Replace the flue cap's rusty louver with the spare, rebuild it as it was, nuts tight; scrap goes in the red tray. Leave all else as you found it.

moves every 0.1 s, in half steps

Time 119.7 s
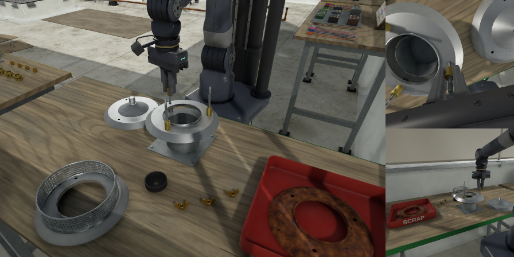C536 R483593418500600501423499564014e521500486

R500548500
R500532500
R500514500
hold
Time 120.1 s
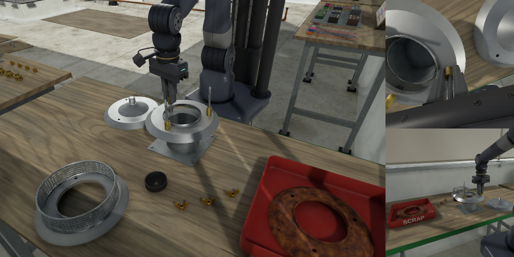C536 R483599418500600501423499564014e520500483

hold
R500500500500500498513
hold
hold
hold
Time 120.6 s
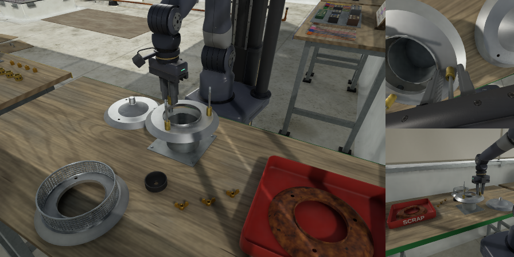C536 R483599418501600501423500564027e520500483

R498492502
R498476502
R500452502
R500424502
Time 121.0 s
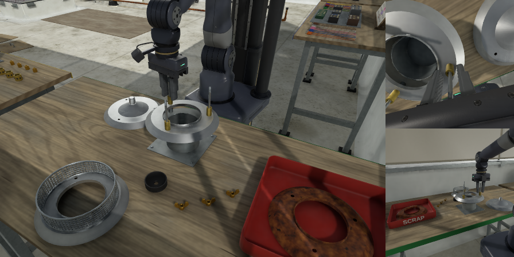C536 R483594418501600501423500564027e521500485

R500412502
R500418502
R492438491500492500500
R479464475500474500500
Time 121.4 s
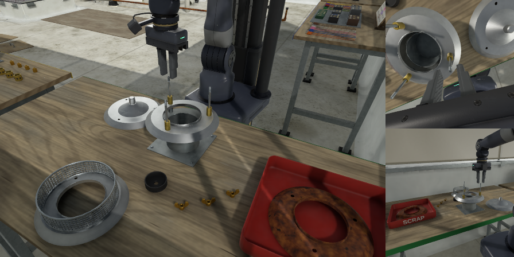C536 R482577418500600500422500562027e523499489

R463494456500454500487
R449518434500434500500
R438532420500420500500
R435540416500414500500
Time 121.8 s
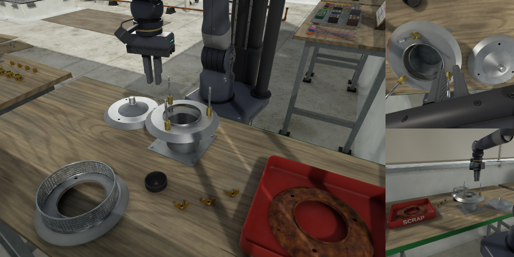C536 R472579404501600501402501522014e515502475

R433546417500412500500
R433550417498412500500
R435550416498414500500
R435552416498414502500
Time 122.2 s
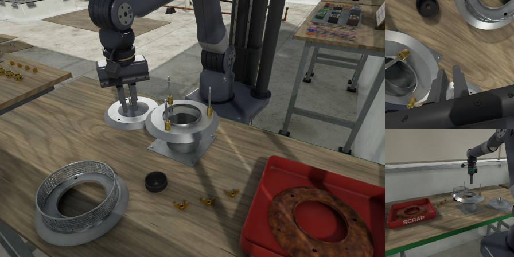C536 R458589386501600501409502458014e502511455

R433554417498414502500
R433554417498412500500
R439552422498418500500
R444548427498424500500
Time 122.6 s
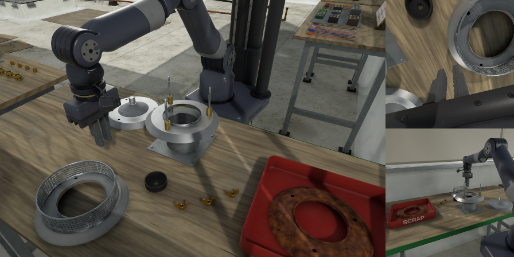C536 R444601368501600502452502412014e489527438

R455538443498440500500
R471524463498460500500
R484512481498478502500
R495502495498490502500
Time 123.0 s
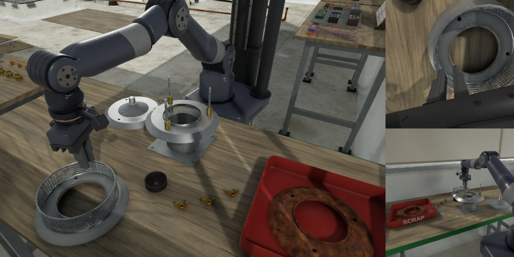C536 R437608359501600501483502401014e483540429

R500500500498498500500
hold
hold
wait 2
R501496504
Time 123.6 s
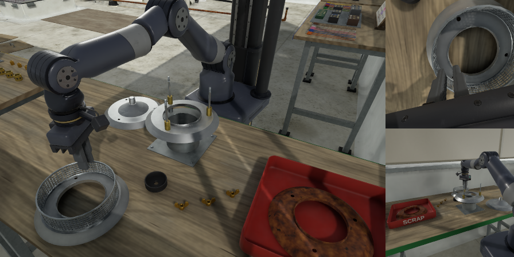C536 R437608359500600501484501401014e483540429

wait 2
R500498502
hold
R500500502
R500514502
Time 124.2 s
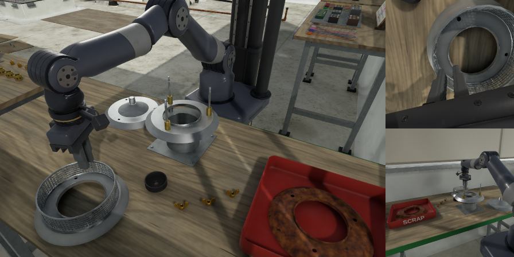C536 R437608359500600501484501401014e483540429

R500532500
R500552500
R500562500
R500552502
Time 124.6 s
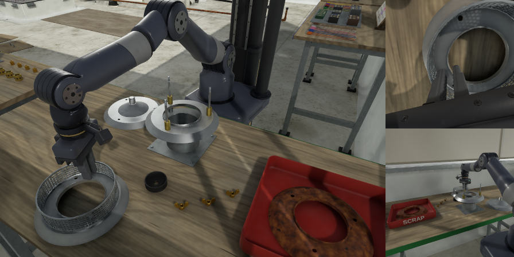C536 R437618359500600501484501401014e483542428

R500536502
R500514502
hold
hold
R500498502500500500487
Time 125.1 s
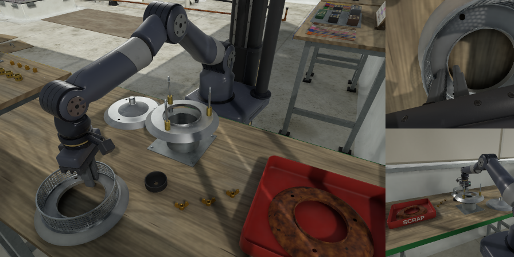C536 R437623359500600501484501401013e482543427

hold
hold
hold
hold
